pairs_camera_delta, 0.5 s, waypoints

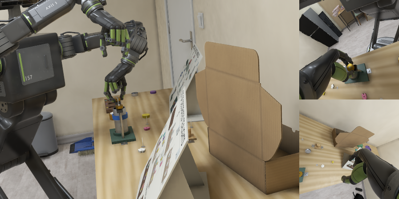R -109 -149 1293, 3 98 18, 92 4 -40, 39, tips 15 10 125, 15 83 125, 6 44 74, -10 41 66, -22 39 59. L -126 -7 1588, 11 96 24, 90 -20 38, 18, tips 16 -30 124, 25 -63 125, 6 -64 125, -11 -43 56, -22 -42 51. Base. Camera 525, -10 -96 -25

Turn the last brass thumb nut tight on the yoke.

R: position x=+0 y=+1 z=-1 rotation rx=+0.1 ry=+0.0 rz=+0.0 grip=+1 thumb thumb_x=+0 thumb_y=+0 thumb_z=+0 index index_x=+0 index_y=+0 index_z=+0 middle middle_x=+0 middle_y=+0 middle_z=+0 ring ring_x=+0 ring_y=+0 ring_z=+0 little little_x=+0 little_y=+0 little_z=-1 | L: position x=+0 y=+0 z=-1 rotation rx=+4.4 ry=+36.3 rz=+9.8 grip=+6 thumb thumb_x=+0 thumb_y=+4 thumb_z=+0 index index_x=+0 index_y=-4 index_z=+0 middle middle_x=+0 middle_y=-4 middle_z=+0 ring ring_x=+0 ring_y=+0 ring_z=+0 little little_x=+0 little_y=+0 little_z=+0 | base forward=+0 left=+0 turn_left=+0.0
